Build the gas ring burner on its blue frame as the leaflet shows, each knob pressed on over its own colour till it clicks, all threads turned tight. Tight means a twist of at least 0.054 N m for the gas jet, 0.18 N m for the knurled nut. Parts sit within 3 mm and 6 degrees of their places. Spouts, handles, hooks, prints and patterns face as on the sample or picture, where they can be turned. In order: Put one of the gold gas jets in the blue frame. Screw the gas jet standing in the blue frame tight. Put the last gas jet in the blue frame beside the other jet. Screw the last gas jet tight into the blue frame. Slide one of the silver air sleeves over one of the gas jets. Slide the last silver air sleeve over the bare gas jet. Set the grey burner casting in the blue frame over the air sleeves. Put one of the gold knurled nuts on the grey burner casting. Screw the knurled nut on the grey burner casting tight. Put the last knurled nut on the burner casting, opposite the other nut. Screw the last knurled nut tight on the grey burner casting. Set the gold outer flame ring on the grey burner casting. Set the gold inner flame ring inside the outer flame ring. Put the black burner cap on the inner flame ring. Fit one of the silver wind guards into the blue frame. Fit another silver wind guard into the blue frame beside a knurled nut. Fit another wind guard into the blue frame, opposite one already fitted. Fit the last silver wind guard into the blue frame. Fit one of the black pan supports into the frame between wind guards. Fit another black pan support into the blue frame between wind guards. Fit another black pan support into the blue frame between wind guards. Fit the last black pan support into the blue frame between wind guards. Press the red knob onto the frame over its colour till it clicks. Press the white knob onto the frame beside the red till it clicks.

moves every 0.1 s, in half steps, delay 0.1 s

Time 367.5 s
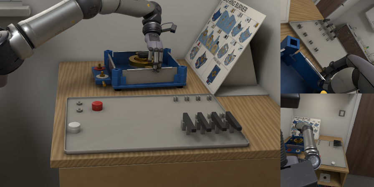C521 R516620621494599491515492402002t512531604i520546606m505546605r492536547e461563597

hold
hold
R498500501t501509497i499495498m499495497
R498498501t500503499i500498499m500498499
Rt500499500i500501500m500501500
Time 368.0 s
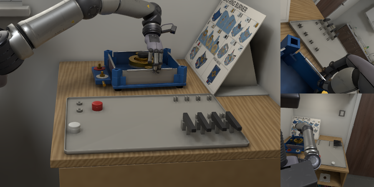C521 R516620620494599491515492402003t512531604i520545606m505546605r492536547e461563596

Rt500498500i500503500m500502500
Rt500497500i500504500m500504500
R496498502t500496500i500504500m500504500
Ri500506500m500505500r500499504
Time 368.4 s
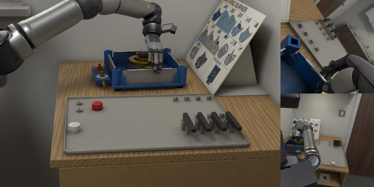C521 R516620620494599491515492402007t512528604i520548606m506549605r492536547e461563597

Rt501498500
Rr500499505
Rr500499505
Rt500499500i500501500m500502500
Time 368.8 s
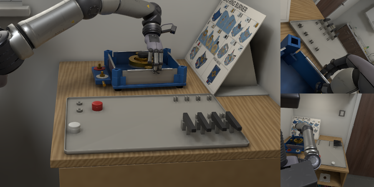C521 R516620621494599491515492402016t513525604i520554606m506553605r492534552e461563597

R498484501t500495500i500504500m500505500
R497468499r500500501
R503448492500496500500
R508434479500488500500
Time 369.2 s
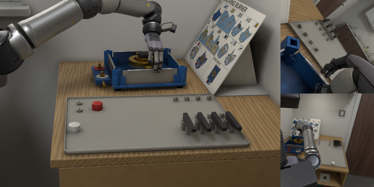C521 R516618621494599491515492402024t512521604i520557606m506558605r492534555e461562596

R524442455501476502500
R539462429502464504500e503454431
R553486406500452504500e509456409
R564500390500442504500e511460393
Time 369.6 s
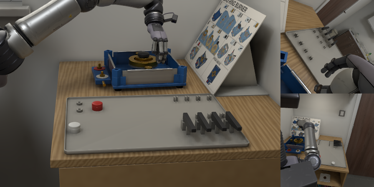C521 R520610615494599490526492404025t512520604i520558606m506558605r492534555e460556591

R568506384500438504500e509468388
R569508382501436506500e507478384
R569508382501436506500e505490385
R569508382501436506500e504500386
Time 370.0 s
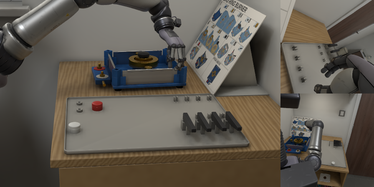C521 R532610593494599489561494421025t512520604i520558606m506558605r492534555e462550568

R569508382498436505500e502512388
R569508382498436505500e501524391
R569510382497436503500e501534395
R570510379497436503500e502544403
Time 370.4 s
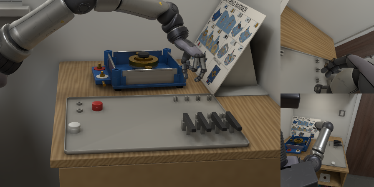C521 R544612573495599486586497449025t512520604i520558606m506558605r492534555e462553549

R571508381495436504500e504556413
R569508382495436504500
R567508387494438502500
R561510394494442502500
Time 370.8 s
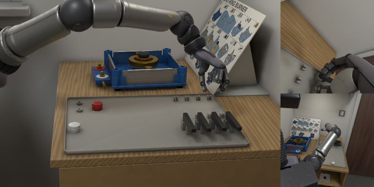C521 R557614553498599484599499484025t512520604i520558606m506558605r492534555e464563537

R551510411496452500500
R536512432496464500500
R521508458497478499500
R508504479497488499500
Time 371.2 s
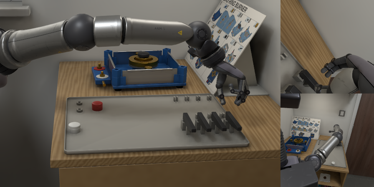C521 R565616538502598482599500510025t512520604i520558606m506558605r492534555e467572536

hold
hold
hold
R497510503t500501500m500499500
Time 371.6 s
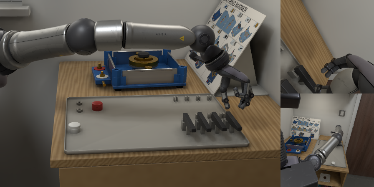C521 R566617536503598481599500514025t512520604i520558606m506558605r492534555e467573536

R495524504
R495538504
R495542504
R494538502
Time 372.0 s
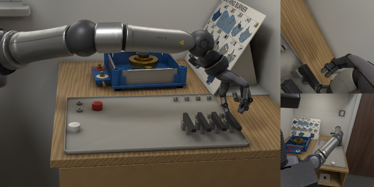C521 R566621537503598481599500514024t513521604i520558606m506558605r492534555e467573535

R496530502
hold
hold
R496500502
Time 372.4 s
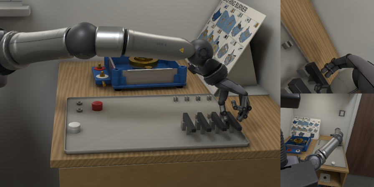C521 R566626537503598481599500514024t513521604i520558606m506558605r492534555e468575535

hold
hold
hold
R498500501t500505500i500494500m500496500
hold
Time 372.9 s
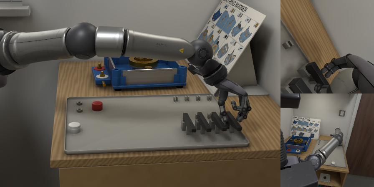C521 R566626537503598481599500514021t513522604i520557606m506557605r492534555e467575534

Ri500494500m500495500
Rt500504500i499494499m500495500
Rt500504500i500494500m500495500
Rt500504500i500494500m500495500
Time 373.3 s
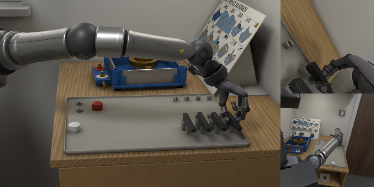C521 R566626537503598481599500514010t513527605i520549606m506550605r492534555e468575534

Rt500499500i500500499m500495500
Rt500504499i499497499m500499500
Rt501512496i498494498m499497498r500500499
Rt502518493i498491497m499495496r500500497
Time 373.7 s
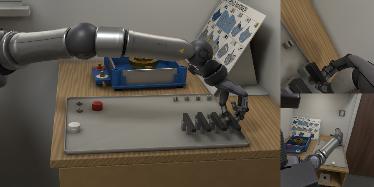C521 R566626537503598481599500514009t513526605i520548606m506548606r492534555e468575534

Rt502519493i498491496m499493496
Ri498490496r500500498
R496490502t502517494r500500498
R496474502r500500498
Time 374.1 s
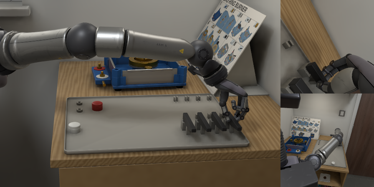C521 R566626537503598481599500514007t512529604i520548605m505548605r492534552e468575534

R497452503r500500498
R495428504500498500500
R488420512500488500500r500500498
R473428524500472500500
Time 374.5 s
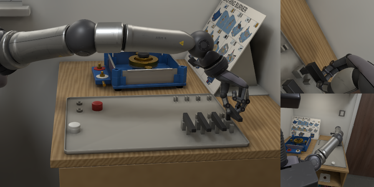C521 R566619537503598481599500514007t512529604i520548606m505548605r492534550e467573535

R457448542500452500500e470496450
R441468555500432500500r500501499
R429478569500418500500
R423482579500410500500
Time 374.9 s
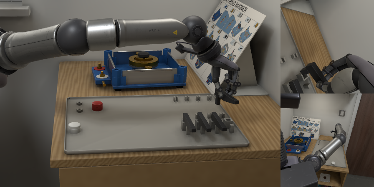C521 R559611544508598483591500542007t512529604i520548606m505548605r492535548e463571528

R417484585500406500500t501517494r500501499
R412486590500404500500
R408486591500404500500e494530481
R405486595501404502500e499522492
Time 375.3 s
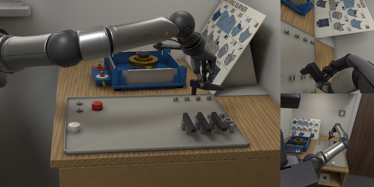C521 R544608560517598490551500586007t512529604i520548605m505548605r492536547e458577519

R403484598501406502500
R401484601501406502500
R399484604501408502500
R399484604501412502500
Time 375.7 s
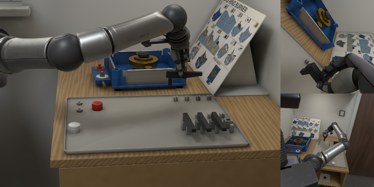C521 R528606577520598500499501600007t512529604i520548605m505548605r492536547e459577520

R399486604501416502500
R399486604501422502500
R398486607501426502500
R398484607501430502500
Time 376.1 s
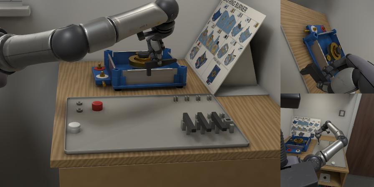C521 R514604592518598507459501591007t512529604i520548605m505548605r492536547e461573524

R399486606501436502500
R402484602501440502500
R410492595500450500500
R420502582500458500500
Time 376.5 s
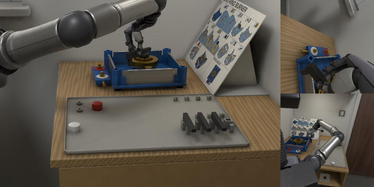C521 R498601610513598514428500570007t512529604i520548605m505549605r492536547e463567532

R438518563500470500500
R459532541501480502500
R477532523
R489522509
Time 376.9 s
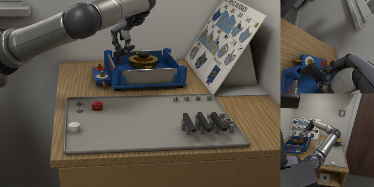C521 R488606620511598516417500556007t512528604i520548605m505549605r492536547e466564540

hold
hold
R498498501
hold
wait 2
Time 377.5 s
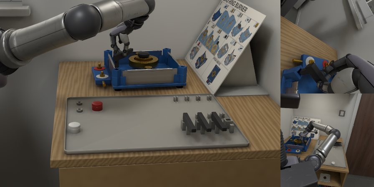C521 R487607621510598516417500556007t512528604i520548605m505549605r492536547e466564540

R500500500501504502500
R502504499502508504500
R501506497
R499508498
R497510499
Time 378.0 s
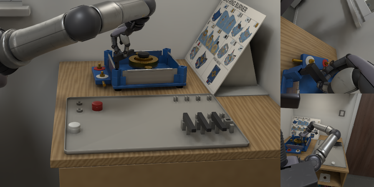C521 R488608620509598516419498558007t512528604i520548605m505549605r492536547e466565540

R498510501t503517494
R498508501
hold
hold
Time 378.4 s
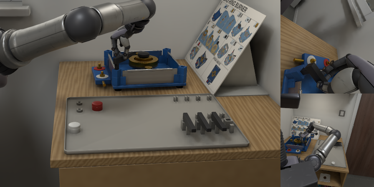C521 R488610620509598516419498559007t512528604i520548605m505548605r492536547e466566539

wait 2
R498506501
R498514501
R498520501
R498522501
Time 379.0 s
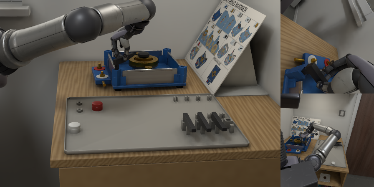C521 R488611620509598516419498559007t512528604i520548605m505548605r492536547e467566539

R496518502
R496512502
hold
R498500501
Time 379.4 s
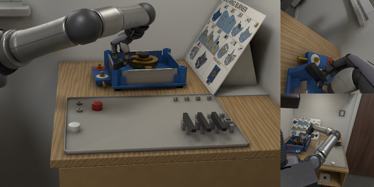C521 R488615621509598516419498559007t512528604i520548605m505548605r492536547e467567539

hold
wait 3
R498500501
hold
hold
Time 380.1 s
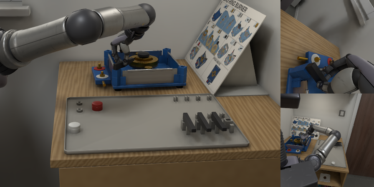C521 R488615621509598516419498559007t512528604i520548605m505548605r492536547e467567539

Rt501509497i499495498m500496498
R498498501t501500500i500499500m500499500
Rt500499500i500502500m500502500
Rt500498500i500503500m500503500
R498498501t500497500i500504500m500504500
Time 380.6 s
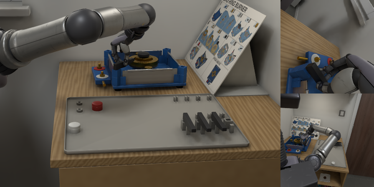C521 R488615621509598516419498559011t512526604i520550606m505551605r492536547e467567539

Rt500495500i500507500m500505500r500499502
Rt501497500r500499504
Ri500503500r500499504
R498488501t501498500i500503500m500503500r500499505
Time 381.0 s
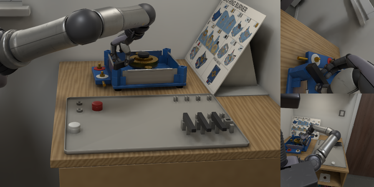C521 R488615621509598516419498559020t512522604i520556606m505555605r492535550e467567539

R498472501t500498500r500499504
R503452497500506500500r500500503
R515436489500514500500r500500502
R536442472498530501500
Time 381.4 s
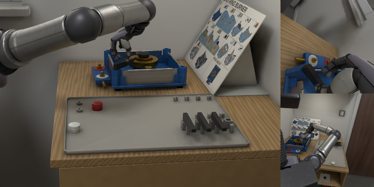C521 R489608620509598516421498561024t513521604i520558606m505558605r492534555e466565539

R558462453497546503500
R579488436495564504500
R595504423495576504500
R602512413495584504500
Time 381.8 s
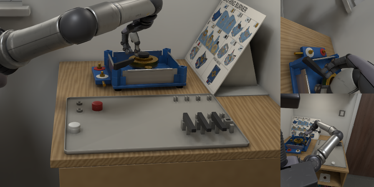C521 R501604610512599511444498583024t513521604i520558606m505558605r492534555e463566532

R602516407496588506500
R600516403498590505500e483540449
R597516400498590505500e483538455
R595516397498590505500e486536462
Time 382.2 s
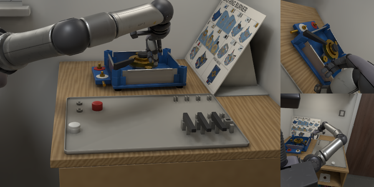C521 R516607596512599504486498599024t513521604i520558606m505558605r492534555e461570526

R592516394499588507500e486538467
R588516391501588506500e493544473
R585516388501590506500e495544478
R582516385502590506500e495536483
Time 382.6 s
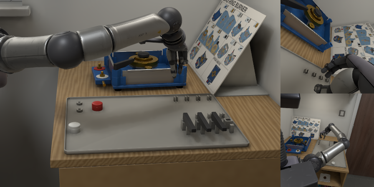C521 R533610575507600498543499590025t512521604i520558606m505558605r492534555e458579519

R578516382502590506500e495528487
R575516381504590505500
R572516378504590505500
R565514381503584503500
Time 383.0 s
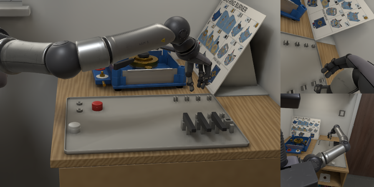C521 R546613555502600498583499556025t512521604i520558606m505558605r492534555e458582517

R555512390503576501500
R544510410503564501500
R533512429501548502500
R520508455500532500500
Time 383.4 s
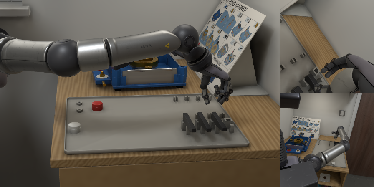C521 R554616539500600500597500523025t512521604i520558606m505558605r492534555e458581518

R510504478
hold
R499498498500502500500
R498498501
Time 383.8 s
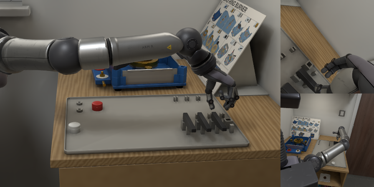C521 R556617535500600500599500513025t512521604i520558606m505558605r492534555e459580520

hold
R497500503i500499500
R497510503
R497522503
R497536503
R497542503
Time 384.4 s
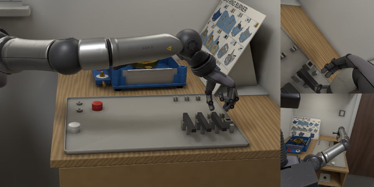C521 R556619535500600500599500513024t512521604i520557606m505558605r492534555e459581519

R496540502
R498530501
R498516501
hold
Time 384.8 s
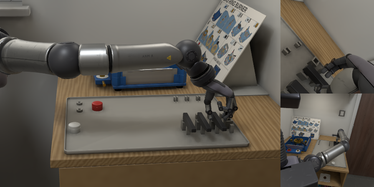C521 R556625535500600500599500513024t512521604i520557606m505558605r492534555e459583519

hold
hold
R498500501t500504500i500495500m500496500
Rt500505500i500494500
R498500501t500505500i500494500m500496500
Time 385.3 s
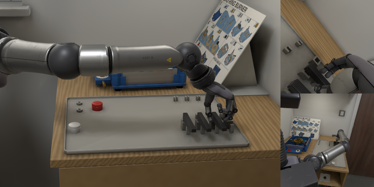C521 R556626535500600500599500513020t513522604i520555606m505556605r492534555e459583519

Rt500504500i500494500m500495500
Rt500504500i500494500
Rt500504500i500493499m500495500
Rt500499500i500499499m500495500
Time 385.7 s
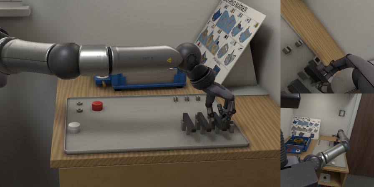C521 R556626535500600500599500513011t513527605i520549606m505551605r492534555e459583519

Rm500495500
Rt500506498i499495499m500499499
Rt501514496i499492498m500498498r500500498
Rt502520494i498490497m500495497
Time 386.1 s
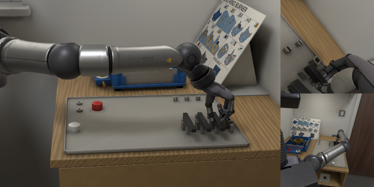C521 R556626535500600500599500513009t513526605i520547606m505548605r492534555e459583519

Rt502519494i497490496m500494497r500500497
R496490502i497489496
R498474501r500500498
R497450503r500500498
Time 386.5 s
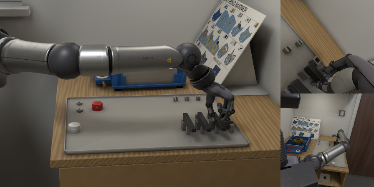C521 R556626535500600500599500513007t513528605i520547606m506548605r492534552e459583519

R496424506500498500500r500500498
R490416522500496500500
R481426547500492500500r500500498
R469448576500488500500
